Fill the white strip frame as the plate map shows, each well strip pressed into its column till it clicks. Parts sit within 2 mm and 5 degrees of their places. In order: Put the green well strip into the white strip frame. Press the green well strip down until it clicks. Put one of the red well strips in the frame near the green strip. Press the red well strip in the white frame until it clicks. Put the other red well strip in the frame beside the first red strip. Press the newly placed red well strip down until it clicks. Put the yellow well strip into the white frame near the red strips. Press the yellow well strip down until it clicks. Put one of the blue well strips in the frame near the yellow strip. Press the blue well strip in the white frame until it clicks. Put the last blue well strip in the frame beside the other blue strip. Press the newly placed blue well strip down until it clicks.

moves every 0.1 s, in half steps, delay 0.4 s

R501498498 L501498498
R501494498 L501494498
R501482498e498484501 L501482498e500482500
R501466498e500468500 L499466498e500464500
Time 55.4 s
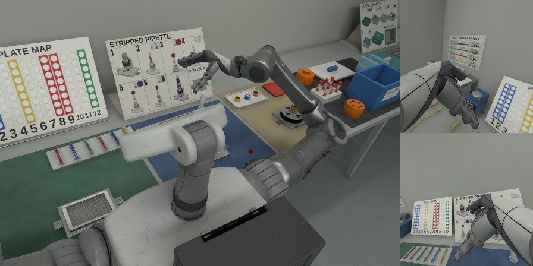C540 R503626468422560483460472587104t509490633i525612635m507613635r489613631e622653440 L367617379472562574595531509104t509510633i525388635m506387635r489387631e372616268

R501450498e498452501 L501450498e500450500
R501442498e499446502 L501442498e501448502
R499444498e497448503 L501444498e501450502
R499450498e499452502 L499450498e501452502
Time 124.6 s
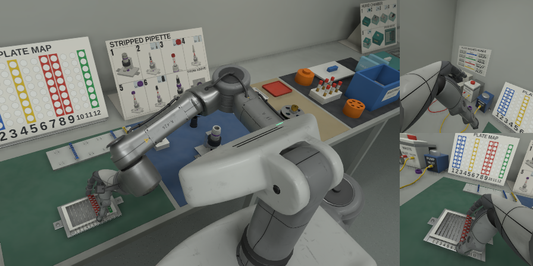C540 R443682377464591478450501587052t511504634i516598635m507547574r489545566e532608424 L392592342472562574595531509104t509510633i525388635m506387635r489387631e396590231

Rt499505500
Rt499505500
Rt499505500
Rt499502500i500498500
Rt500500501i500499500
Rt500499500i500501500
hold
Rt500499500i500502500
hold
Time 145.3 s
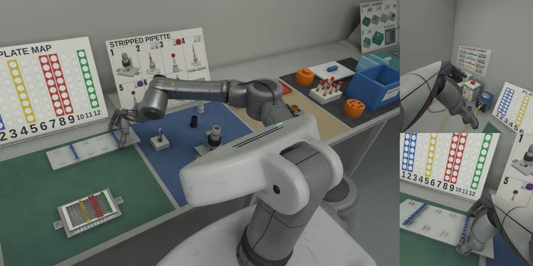C540 R443684451465591479449500586053t511502634i516596635m507547578r489543569e560620433 L392592342472562574595531509104t509510633i525388635m506387635r489387631e396591230

R495452454
R491458426
R489470403
R488482391
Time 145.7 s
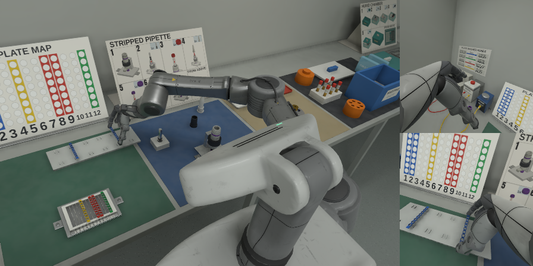C540 R443678450464591479449500586052t511503634i516597635m507547575r489544566e560617433 L392592342472562574595531509104t509510633i525388635m506387635r489387631e396591230

R487492389499500498500
R485496390
R485498390
R487498387500502500500
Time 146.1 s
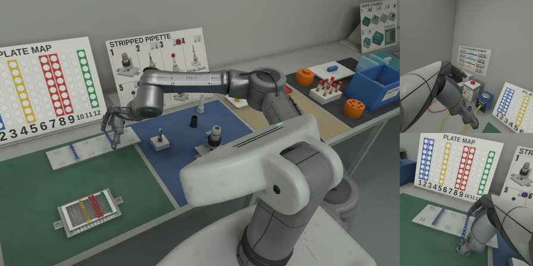C540 R441671434464591479449500586053t511503634i516597635m507547574r489544566e558611433 L392592342472562574595531509104t509510633i525388635m506387635r489387631e396591230

R489498387
R487498387t500505501m500501499
R487500387t500505501i501496501
R486504392t500505501
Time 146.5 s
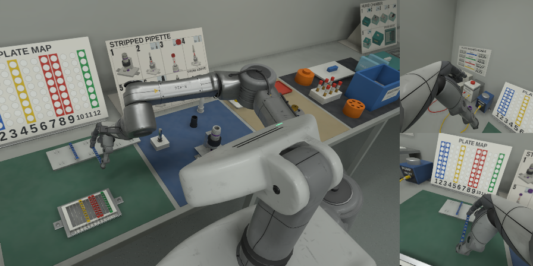C540 R438670411464591479450500586053t511503634i516597635m507547574r489544566e550608431 L392593342472562574595531509104t509510633i525388635m506387635r489387631e396591230

R487506396t499504500
R489512410t499504500i500495500
R494520427
R497528453
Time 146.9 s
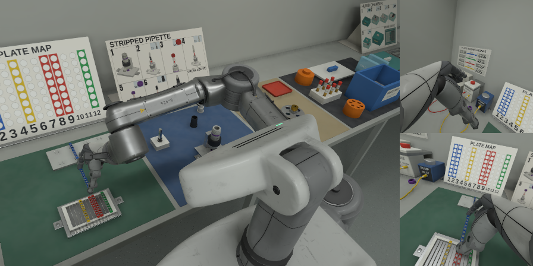C540 R435671388464591479451500587053t511503634i516597635m507548574r489544566e537608426 L392592342472562574595531509104t509510633i525388635m506387635r489387631e396591231

R500530479
R503526495
R502518499
R502510499
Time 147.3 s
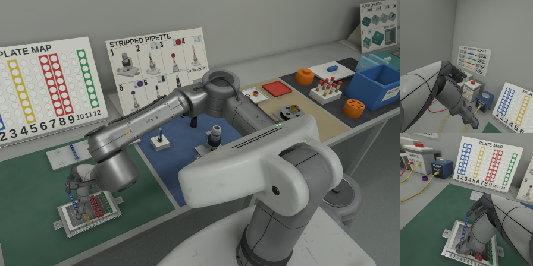C540 R432674371464591479451500587053t511503634i517596635m507548573r489544566e524609419 L391592342472562574595531509104t509510633i525388635m506387635r489387631e396591231

R502504499500502500500
hold
hold
hold
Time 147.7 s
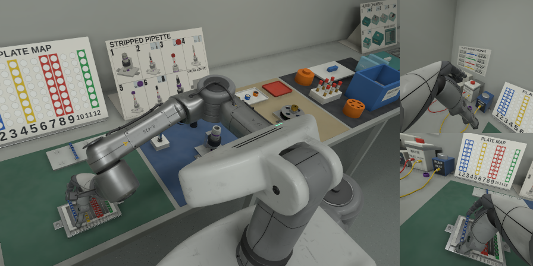C540 R432679370464591479450500587053t511503634i517596635m507548573r489544566e522613418 L392592342472562574595531509104t509510633i525388635m506387635r489387631e396590231

R502502499501500498500
R500506500503500495500
R500508500
R502506499
R504506499
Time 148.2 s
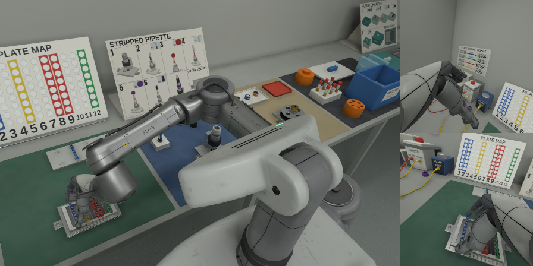C540 R432680370464591480451501587053t511503634i517596635m507548573r489544566e521614418 L392592342472562574595531509104t509510633i525388635m506387635r489387631e396591231

R504506499
R501506498
hold
R502500499
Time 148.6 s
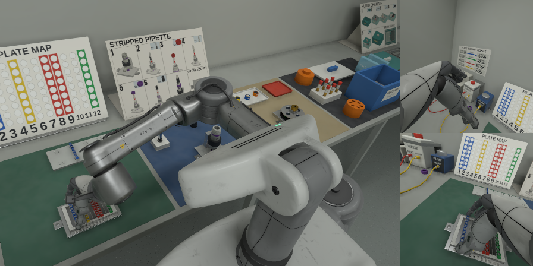C540 R432682370466592481451501587053t511503634i517596635m507548573r489544566e520614417 L391593342472562574595531509104t509510633i525388635m506387635r489387631e396591231

hold
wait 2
Rt500502500i500498500
Rt500501500i500500501
Rt500499500i500501500
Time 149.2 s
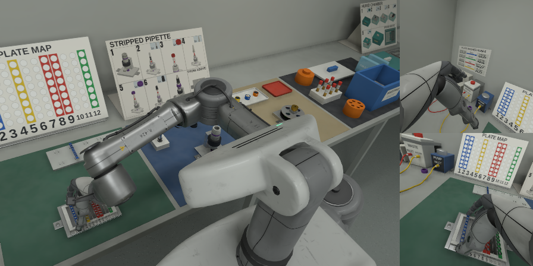C540 R432683370466592481451501587053t511503634i517596635m507548573r489544566e520615417 L392592342472562574595531509104t509510633i525388635m506387635r489387631e396591231

hold
Rt500499500i500501499
Rt500499500i500502500
Rt499495500i500506500
Rt499492500i500508500m500500503r500499503
Rt499494500m500499505r500499504
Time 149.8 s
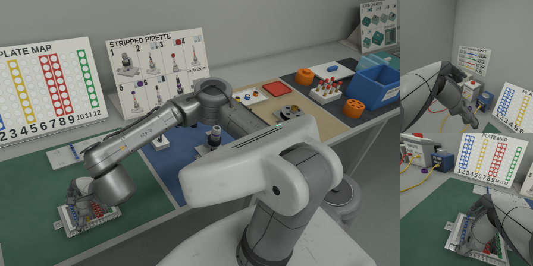C540 R432683370466592481451501587055t510501634i517597635m507548573r489544566e520615417 L392592342472562574595531509104t509510633i525388635m506387635r489387631e396591231

Rt500499500m500499505r500499504
Rt501502500m500500504
Rr500500502
R504490499499500498500
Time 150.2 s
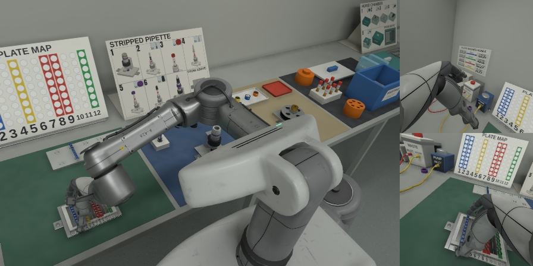C540 R432683370466592481451501587066t509494634i516605635m507548575r489544567e520615417 L392592342472562574595531509104t509510633i525388635m506387635r489387631e396591231

R502478499499500496500
R506472492496500493500
R514474477495500489500
R525482462494498485500
R530486450493498481500
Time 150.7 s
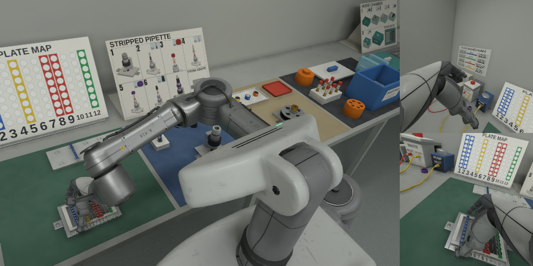C540 R432682370467592480451501587065t510496634i516606635m507547580r489543571e520614417 L392592342472562574595531509104t509510633i525388635m506387635r489387631e396591231

R529494454493498483500
R520500467
R512506482498500494500
R506508492
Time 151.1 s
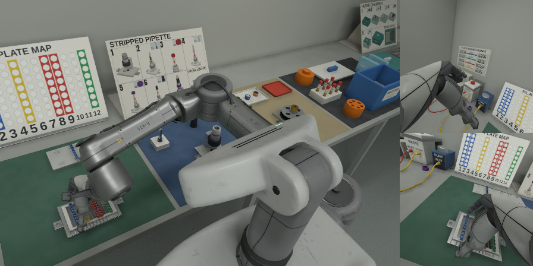C540 R434678366474594477451507587065t510496634i516606635m507547580r489543571e519611416 L392592342472562574595531509104t509510633i525388635m506387635r489387631e396591231

R504510499
R502512499
R502514499
R502516499
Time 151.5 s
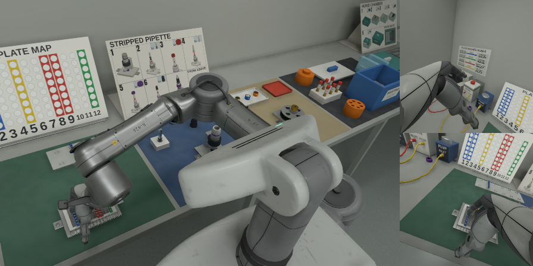C540 R439678358481595474452514586065t510496634i516606635m507547580r489543571e516610414 L392592342472562574595531509104t509510633i525388635m506387635r489387631e396590231

R502518499
hold
hold
R500516500
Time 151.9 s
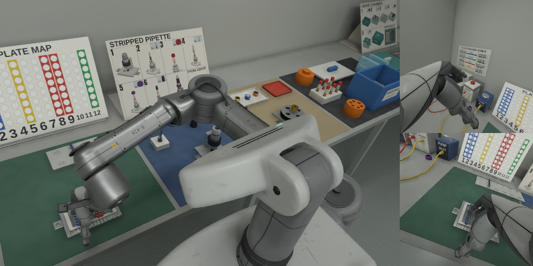C540 R439680358482595475452514587065t510496634i516607635m507547580r489543571e515611413 L392592342472562574595531509104t509510633i525388635m506387635r489387631e396590231

Ri499500501
R499518498
R499520496493498496500
R497522497
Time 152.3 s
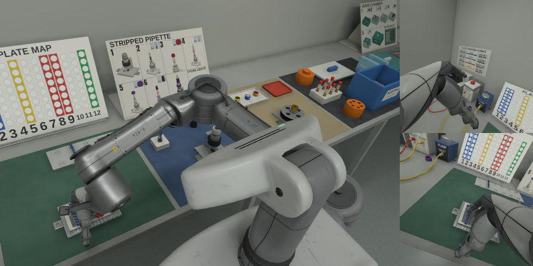C540 R439680358480595477452511587065t510496634i517606635m507547580r489543571e515611413 L392592341472562574595531509104t509510633i525388635m506387635r489387631e396590231

R495520497i500500499
hold
Ri501500499
Ri502501498
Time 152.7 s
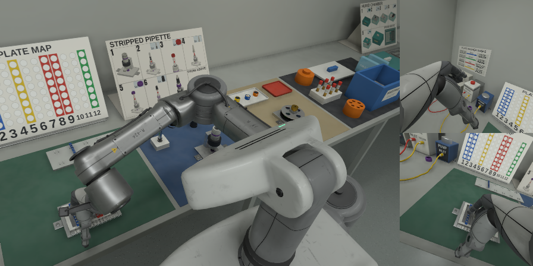C540 R439680358480595477452511587065t510496634i516606636m507547580r489543571e515611413 L392592341472562574595531509104t509510633i525388635m506387635r489387631e396590231

hold
Ri503503497
R502512499
R507496502i503501500
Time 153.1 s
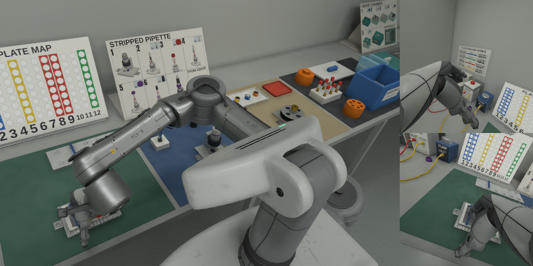C540 R438680358480595478452510587064t510496634i514605636m507547580r489543571e514611412 L392592342472562574595531509104t509510633i525388635m506387635r489387631e396590231

R507476504i503500501
R504456507i502500502
R496450524496498501500i499498502
R484462554499500504500
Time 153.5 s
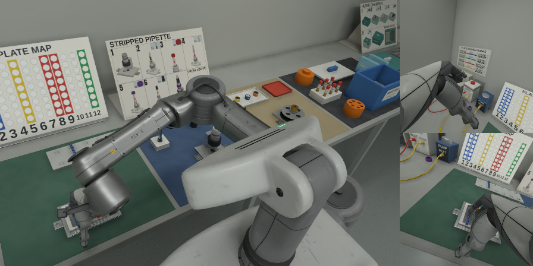C540 R438680358480595478452510587066t510496634i515608633m507547580r489543571e514611412 L392592342472562574595531509104t509510633i525388635m506387635r489387631e396591231

R474478584500500506500
R469488602500500508500
R467494609501500510500
R467496609503500512500
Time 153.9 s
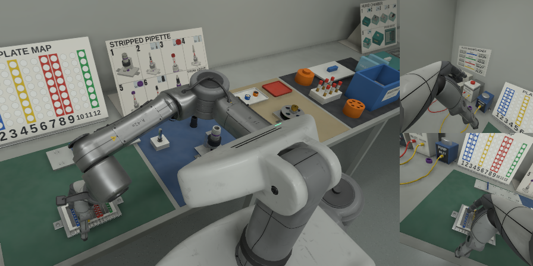C540 R438674360482595475451514586066t510496634i518608635m507547580r489543571e517607414 L391592342472562574595531509104t509510633i525388635m506387635r489387631e396591231

R467498609503500512500
R467498609503500512500
R465500610503500512500
R465500610503500512500
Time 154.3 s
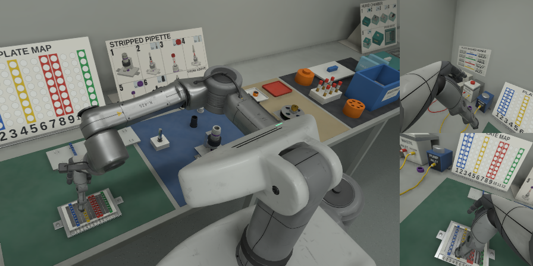C540 R431671380477594475451511586065t510496634i517606635m507547580r489543571e526607420 L392592342472562574595531509104t509510633i525388635m506387635r489387631e396590231

R466502607501500512500
R469504602501500512500
R472508591503500510500
R476514575
